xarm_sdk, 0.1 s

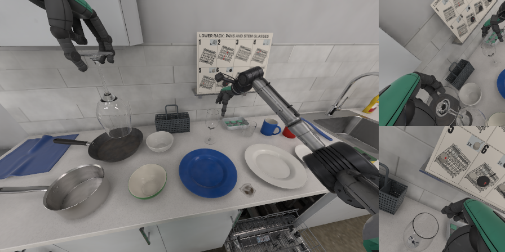R 651 -246 1157, 12 16 -98, 99 -10 11, 96, tips 15 -10 124, 22 103 125, 4 103 125, -13 104 122, -28 102 104. L 429 149 1401, 7 -2 -100, -94 34 -7, 49, tips 16 -15 124, 24 -84 125, 6 -75 124, -10 -43 56, -22 -42 51. Base. Head -8 33. Camera 101 -12 1440, 82 -11 -57, -13 -99 0
right.set_servo_cartesian([651.3, -246.1, 1157.1, 173.7, -9.8, 85.3])
right.set_gripper_position(850)
right.move_thumb(15.2, -9.7, 123.8)
right.move_index(21.6, 103.2, 125.1)
right.move_middle(3.6, 103.2, 125.4)
right.move_ring(-12.6, 103.7, 121.9)
right.move_little(-28.3, 102.0, 103.5)
left.set_servo_cartesian([429.2, 148.9, 1400.9, -175.8, 0.4, -110.1])
left.set_gripper_position(435)
left.move_thumb(15.6, -14.9, 123.9)
left.move_index(23.8, -83.5, 124.7)
left.move_middle(6.4, -74.6, 123.8)
left.move_ring(-10.3, -43.0, 55.9)
left.move_little(-22.1, -42.3, 50.8)
base.move(0.0, 0.0, 0.0)
head.move(-7.7, 33.0)

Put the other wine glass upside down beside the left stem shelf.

right.set_servo_cartesian([682.4, -221.5, 1162.3, 178.9, -2.1, 97.5])
right.set_gripper_position(848)
right.move_thumb(15.2, -9.3, 124.0)
right.move_index(21.5, 102.8, 125.2)
right.move_middle(3.7, 102.8, 125.3)
right.move_ring(-12.6, 103.4, 121.8)
right.move_little(-28.3, 102.4, 104.0)
left.set_servo_cartesian([429.0, 149.4, 1401.4, -175.8, 0.3, -110.1])
left.set_gripper_position(304)
left.move_thumb(16.8, -31.8, 122.0)
left.move_index(22.6, -71.0, 124.2)
left.move_middle(6.3, -69.9, 123.2)
left.move_ring(-10.6, -42.4, 55.7)
left.move_little(-21.5, -41.5, 51.6)
base.move(0.1, 0.0, 0.0)
